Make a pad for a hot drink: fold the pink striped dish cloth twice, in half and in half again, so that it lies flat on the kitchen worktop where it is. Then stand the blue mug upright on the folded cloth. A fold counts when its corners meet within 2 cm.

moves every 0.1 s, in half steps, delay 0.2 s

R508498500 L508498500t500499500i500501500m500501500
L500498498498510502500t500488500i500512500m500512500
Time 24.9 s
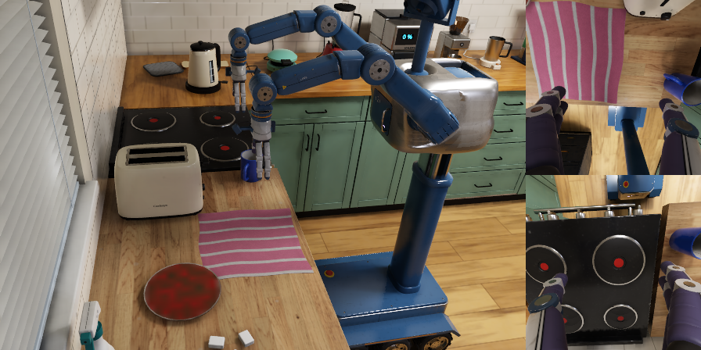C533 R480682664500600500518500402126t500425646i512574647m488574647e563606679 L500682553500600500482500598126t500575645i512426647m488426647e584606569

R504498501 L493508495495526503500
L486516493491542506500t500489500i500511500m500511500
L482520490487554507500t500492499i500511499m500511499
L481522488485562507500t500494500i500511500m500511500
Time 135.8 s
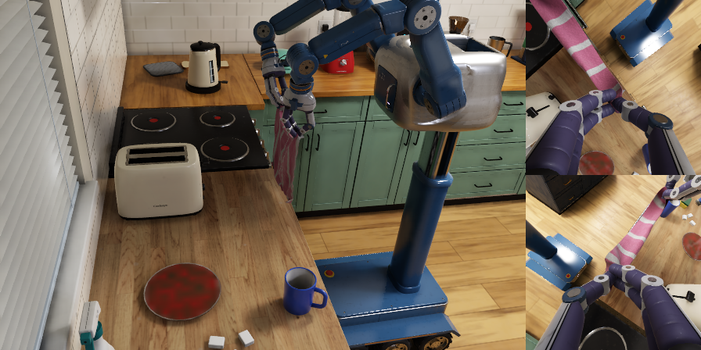C533 R518658612528581448433478429000t500497646i512502646m488507648e579575661 L528657558505598519587505451000t500507643i512496645m488495645e604567562

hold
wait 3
R513504502497500496500 L515500501
R521512502495498495500 L523506501500498502500
R527522503494498491500 L527512503
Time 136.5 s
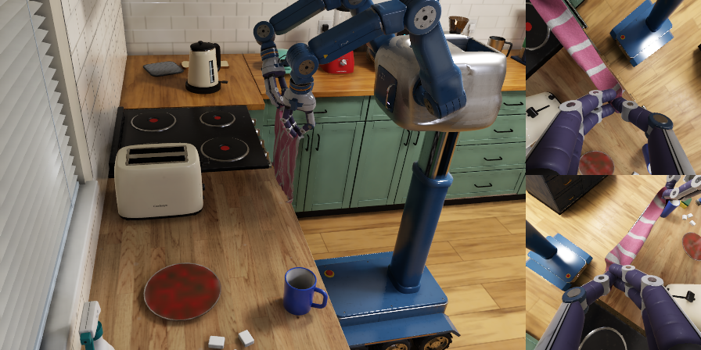C533 R518658612528581448433478430000t500497646i512502646m488507648e579575661 L528657558505598519587505451000t500507643i512496645m488495645e605567562

R525528503494498493500 L523520503502498500500
R508534498498500500500 L504528501
R485534495504502509500 L481534496
R467530490505502515500 L464532493
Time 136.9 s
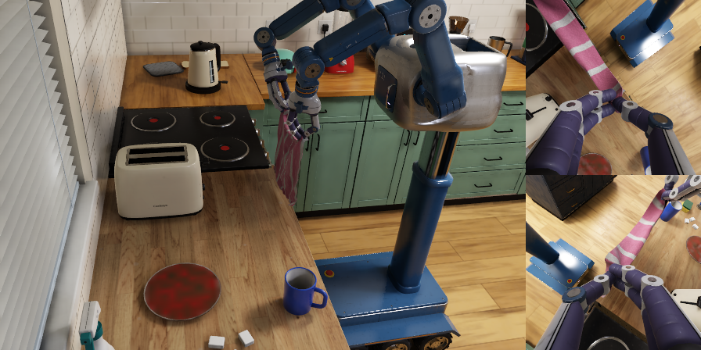C533 R522663613532577445432478430000t500497646i512502646m488507648e577576661 L532660559504598520587506451000t500507643i512496645m488495645e607566561

R457522490506504517500 L455524491
R455516489506504517500 L453518491
R457514490504504518500 L453514491
R457516490504504520500 L456516493498500502500
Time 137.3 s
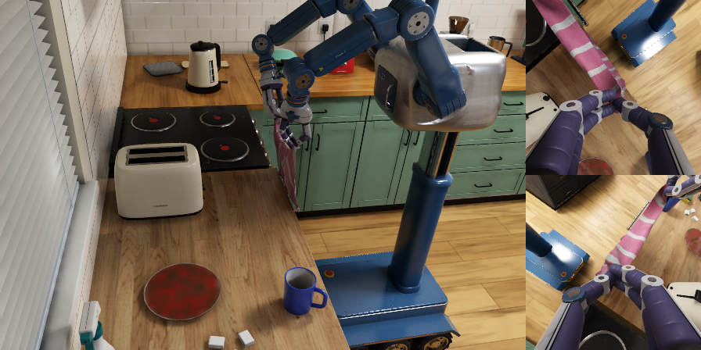C533 R515670611524581447433475430000t500497646i512502646m488507648e574580660 L524667557505598521587506452000t500507643i512496645m488495645e598571561

R457518490504504518500 L455518491499500504500
R459522490504504518500 L455524491498500509500
R462526492503504516500 L457528490498498513500
R463528491501504516500 L460528492498498513500
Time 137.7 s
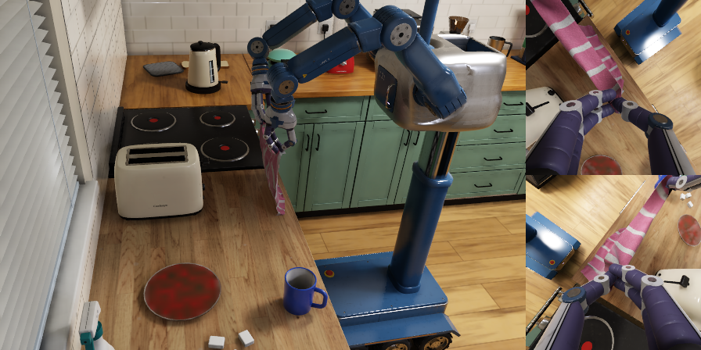C533 R504674609512585449435469431000t500497646i512502646m488507648e571584659 L514670555504598520587506451000t500507643i512496645m488495645e589579561

R463528491501504516500 L462528494498498513500
R465530491501504516500 L462530494497498515500
R465530491503504514500 L464530493497498515500
R467532490503504514500 L466532493497498515500
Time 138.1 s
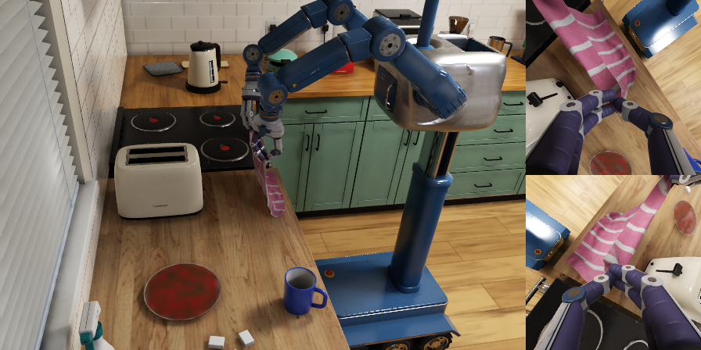C533 R494680608501587451436463432000t500497646i512502646m488507648e567589658 L503677553497598519587512452000t500507643i512496645m488495645e584586560

R470536492501504514500 L468538494497498515500
R474540493501504514500 L471542496497498517500
R476542495501502514500 L474542495497498517500
R480540494501502514500 L479540496497498515500
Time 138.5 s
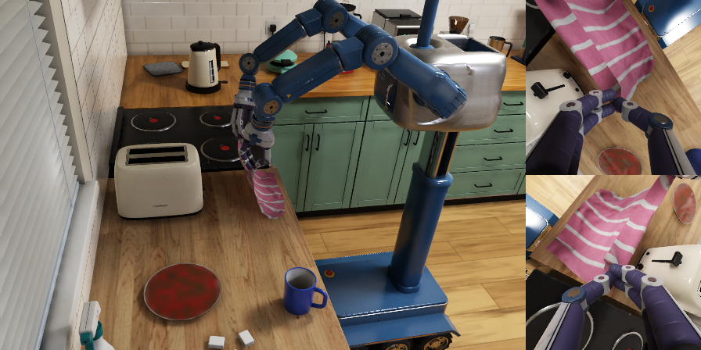C533 R485688606491588452438458434000t500497646i512502646m488507648e563595657 L495684552486598517586520453000t500507643i512496645m488495645e580592560

R485536495500502512500 L481536496497498515500
R489528494500502510500 L485530497498500513500
R495522495500502508500 L489524498500500510500
R502510498 L498512498499500506500
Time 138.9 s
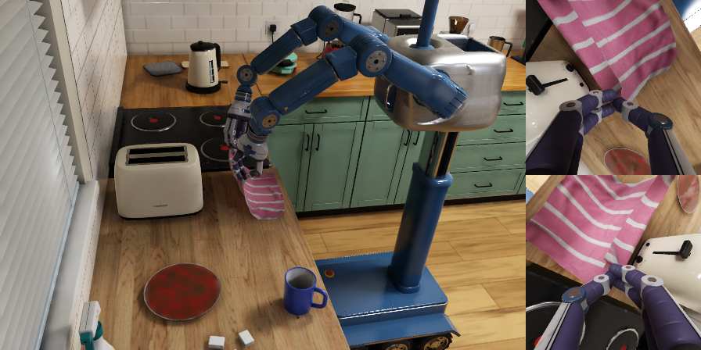C533 R478697605483587454441453434000t500497646i512502646m488507648e559602656 L488693551476596515584528453000t500507643i512496645m488495645e577596559

R508502498
L506496501
hold
hold
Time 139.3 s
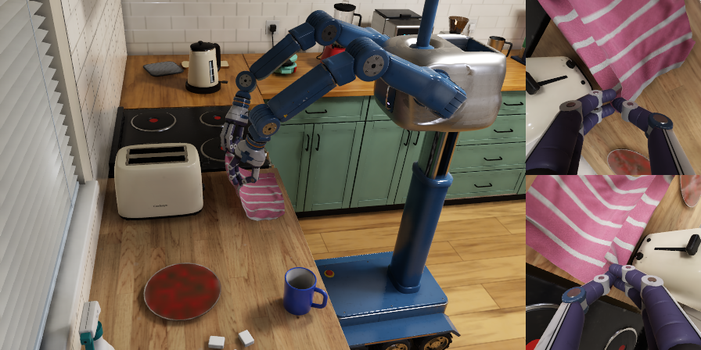C533 R476700604479586454442452435000t500497646i512502646m488507648e558605655 L486697550472595514582531453000t500507643i512496645m488495645e576599559

L506498501
hold
R508496498
hold
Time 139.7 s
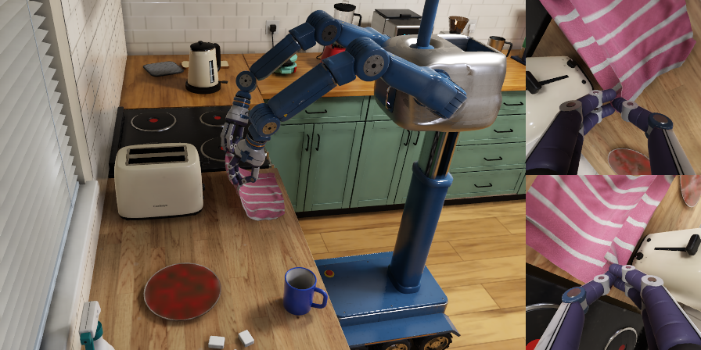C533 R476700604479586454442452435000t500497646i512502646m488507648e558605655 L485697550472595514582532453000t500507643i512496645m488495645e576599559

hold
hold
R513496502 L511498502500498500500
R521486502497498496500 L517490503501496496500
R529474502497496495500 L526480505502494489500
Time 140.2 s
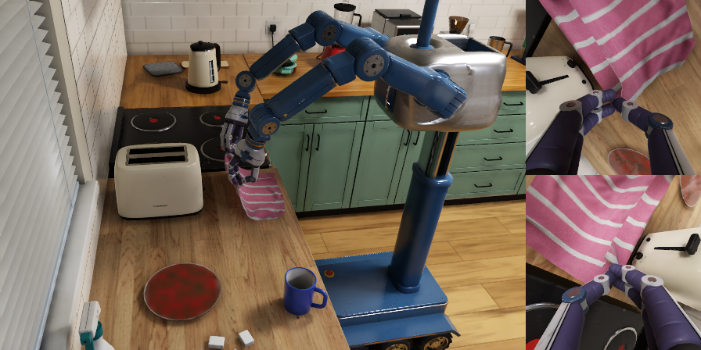C533 R475700604479586454442452435000t500497646i512502646m488507648e558606656 L485697550472595514582532453000t500507643i512496645m488495645e576599559

R538462505498496490500 L536472505503490483500
R544458507497496486500 L544466507504488479500
R551448508497494484500 L551460508505484476500
R555442509496494482500 L557456509507482472500
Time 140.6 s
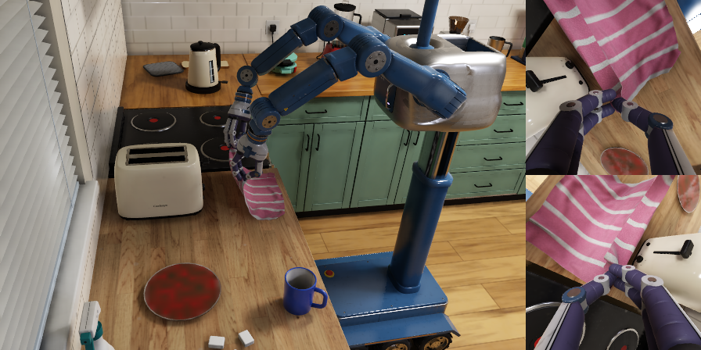C533 R480695605484587453440454434000t500497646i512502646m488507648e560602656 L489692551478597514587526458000t500507643i512496645m488495645e577596560

R557442509496494482500 L559454508505482473500
R561442508496494480500t500515492 L561452510505482474500
R563444509496492480500 L566454511504480481500
R563442509496490482500 L568450513503478485500
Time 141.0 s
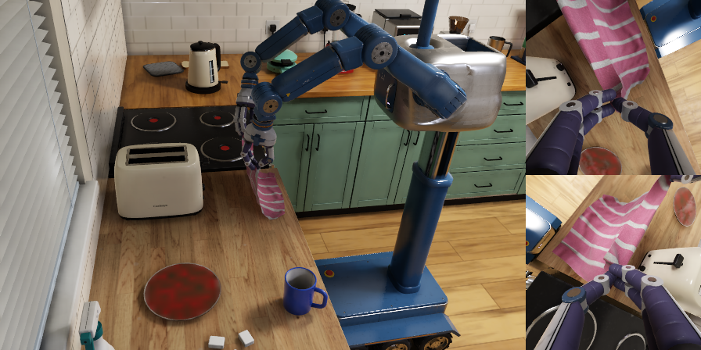C533 R490684607496587451437460433000t500497646i512502646m488507648e564592657 L499682552493599516595511470000t500507643i512496645m488495645e580591560

R563444509496490482500 L568448511502476487500
R565446509496492482500 L563444509502478487500
R566450511494492481500 L563448509502478487500
R565454509494490481500 L564454511500480490500
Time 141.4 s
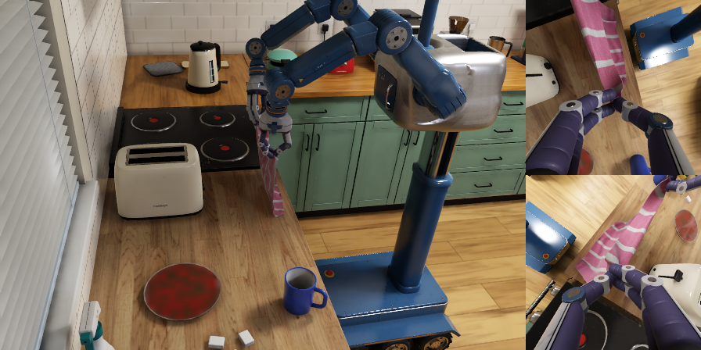C533 R502673610510586450436467431000t500497646i512502646m488507648e570584659 L512672555501598518599501486000t500507643i512496645m488495645e588581561

R565460509492490481500 L566460511501484494500
R566464511492490481500 L566464511499488496500
R559472510491492484500 L559470510500492498500
R551478508491492486500 L551476508500494498500
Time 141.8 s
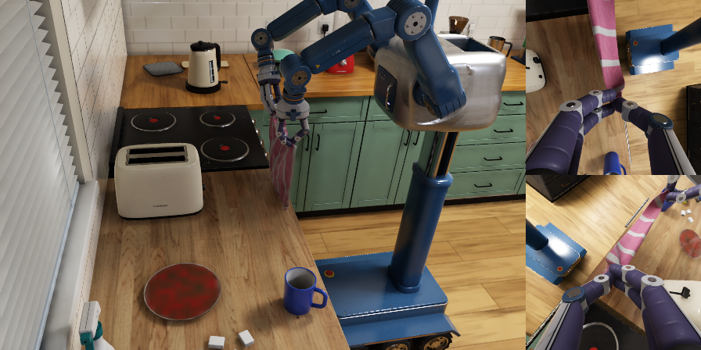C533 R515664612524581447436472428000t500497646i512502646m488507648e576578660 L525663557504598519600496499000t500507643i512496645m488495645e599571562

R540484504494494489500 L538482506500494498500
R529488502496496493500 L527488505
R516494501 L516494501
R510496500500498498500
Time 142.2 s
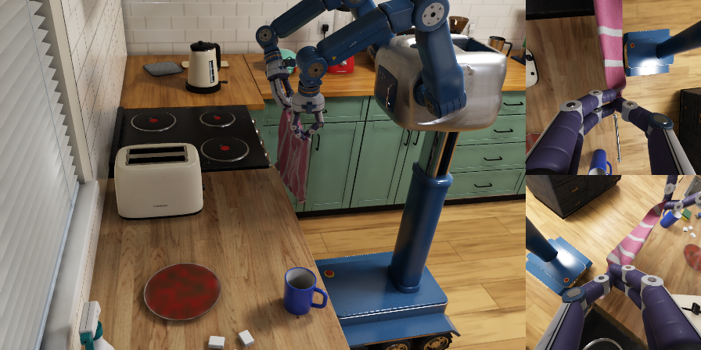C533 R524660614533576444437474427000t500497646i512502646m488507648e579575662 L534659559504598518600495504000t500507643i512496645m488495645e608565562

hold
hold
hold
hold
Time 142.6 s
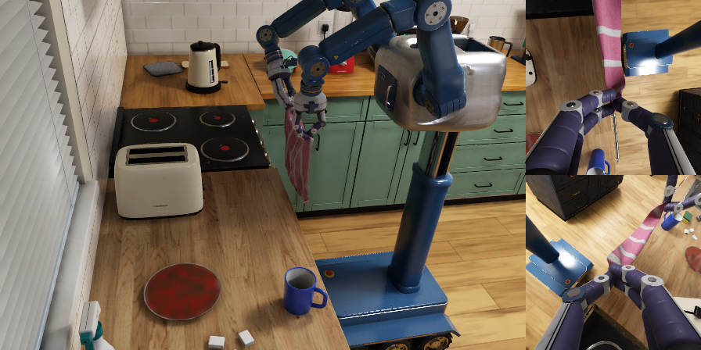C533 R525660614534576444437475427000t500497646i512502646m488507648e579574662 L535659559504598518600495504000t500507643i512496645m488495645e610564562

R506498501
R508498500
hold
hold
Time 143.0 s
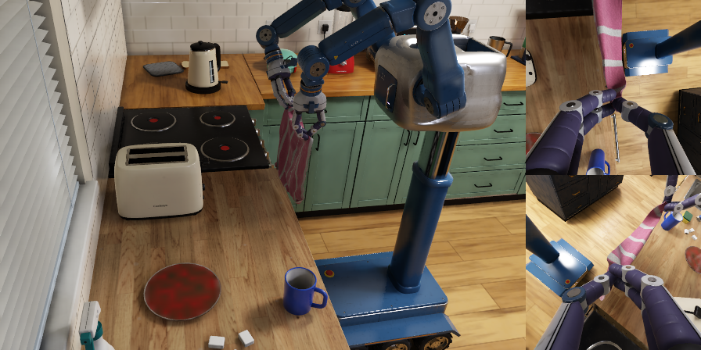C533 R525660614535576444437475426000t500497646i512502646m488507648e579574662 L535659559505598518600495504000t500507643i512496645m488495645e610564562

hold
hold
hold
hold
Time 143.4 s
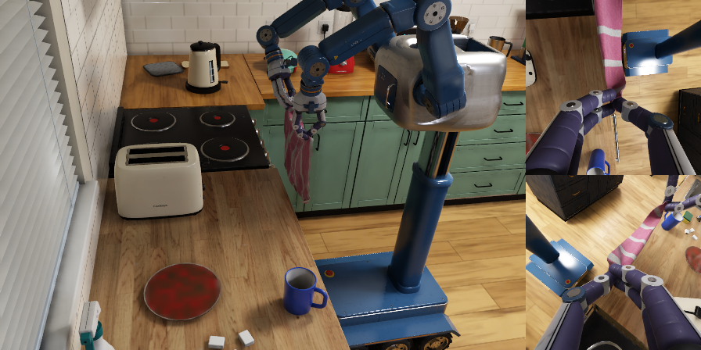C533 R525660614534576444437475427000t500497646i512502646m488507648e580574662 L535659559505598518600495504000t500507643i512496645m488495645e610564562

hold
hold
hold
hold
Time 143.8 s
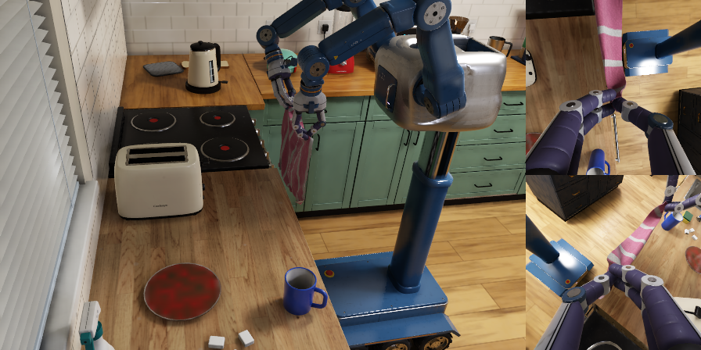C533 R525660614534576444437475426000t500497646i512502646m488507648e580574662 L535659559505598518600495504000t500507643i512496645m488495645e610564562

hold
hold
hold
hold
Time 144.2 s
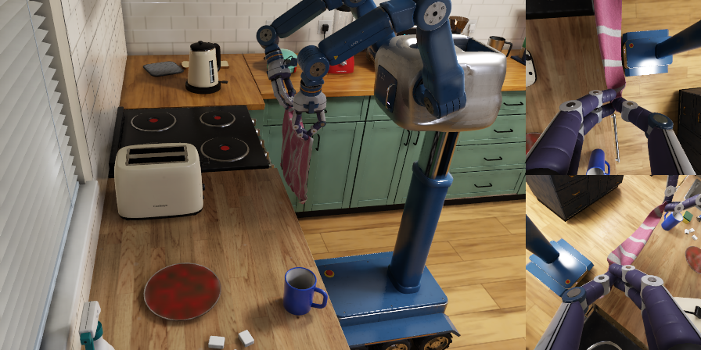C533 R525660614534576444437475426000t500497646i512502646m488507648e580574662 L535659559505598518600495504000t500507643i512496645m488495645e610564562

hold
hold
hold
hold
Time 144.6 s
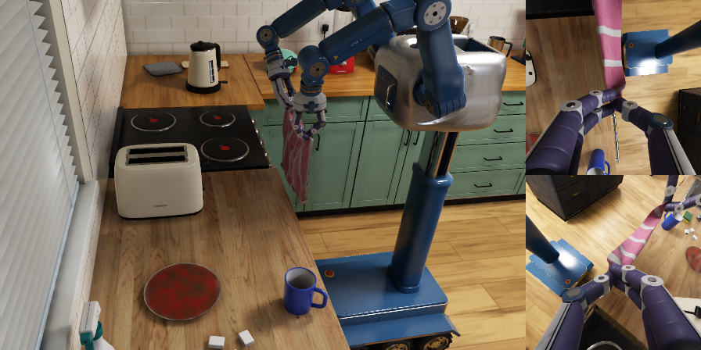C533 R525660614534576444437475426000t500497646i512502646m488507648e580574662 L535659559505598518600495504000t500507643i512496645m488495645e610564562

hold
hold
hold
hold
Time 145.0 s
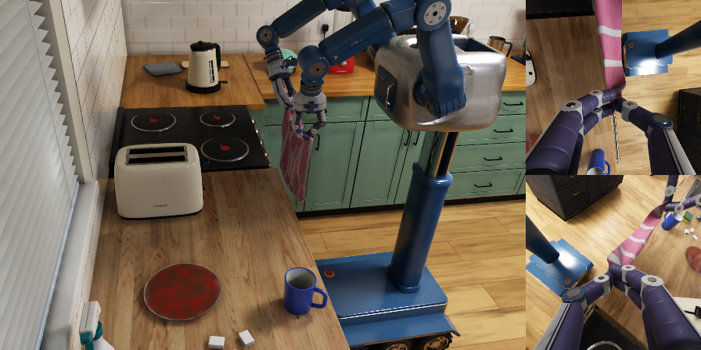C533 R525660614534576444437475426000t500497646i512502646m488507648e580574662 L535659559505598518600495504000t500507643i512496645m488495645e610564562

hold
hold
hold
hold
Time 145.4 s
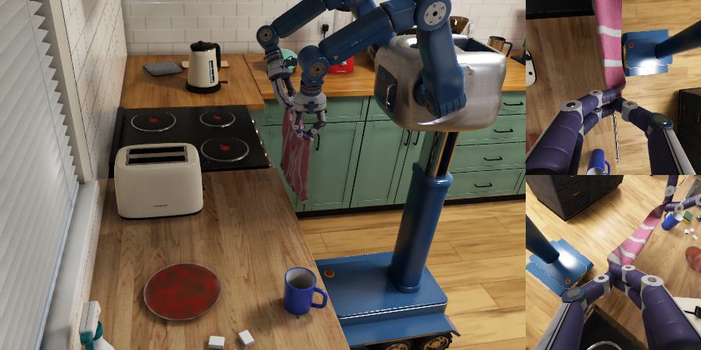C533 R525660614534576444437475426000t500497646i512502646m488507648e580574662 L535659559505598518600495504000t500507643i512496645m488495645e610564562

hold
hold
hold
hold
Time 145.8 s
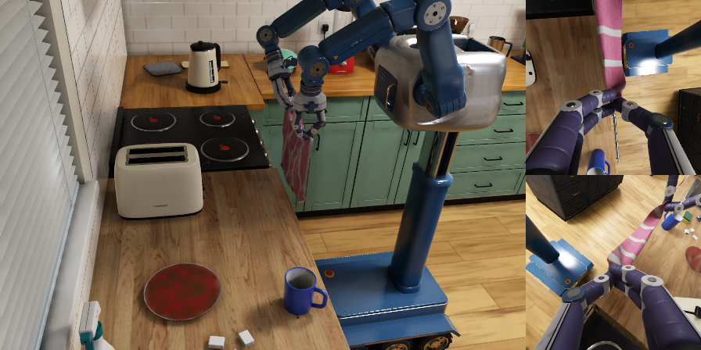C533 R525660614534576444437475426000t500497646i512502646m488507648e580574662 L535659559505598518600495504000t500507643i512496645m488495645e610564562

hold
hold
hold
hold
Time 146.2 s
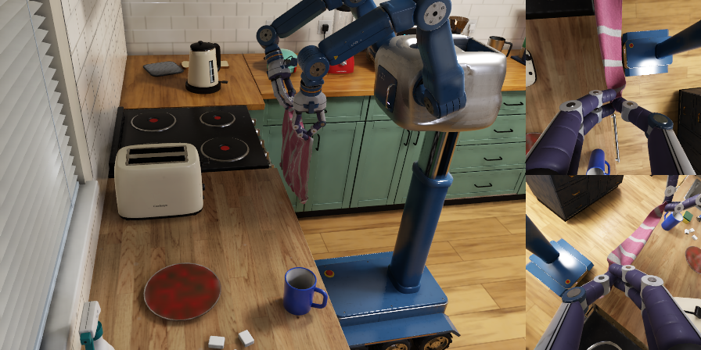C533 R525660614534576444437475426000t500497646i512502646m488507648e580574662 L535659559505598518600495504000t500507643i512496645m488495645e610564562

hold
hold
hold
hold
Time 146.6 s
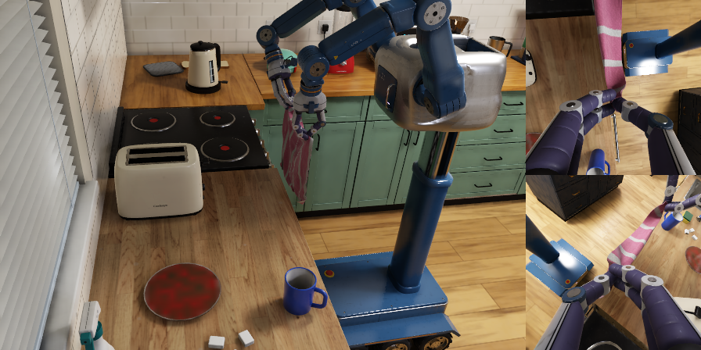C533 R525660614534576444437475426000t500497646i512502646m488507648e580574662 L535659559505598518600495504000t500507643i512496645m488495645e610564562

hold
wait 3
R512502500497500496500 L513500502
R518506500497498495500 L521506502
R527512503496498491500 L527510503
